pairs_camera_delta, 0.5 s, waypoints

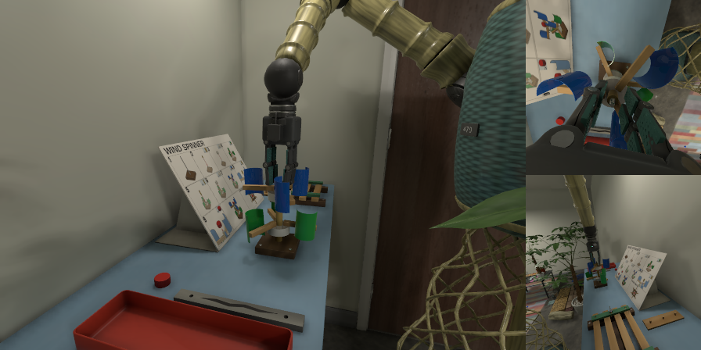R 43 6 632, -2 98 22, 90 11 -43, 32. Base. Camera 344, 0 -97 -23

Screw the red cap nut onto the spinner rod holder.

position x=-5 y=-35 z=-10 rotation rx=+0.0 ry=+0.0 rz=-0.2 | base forward=+0 left=+0 turn_left=+0.0
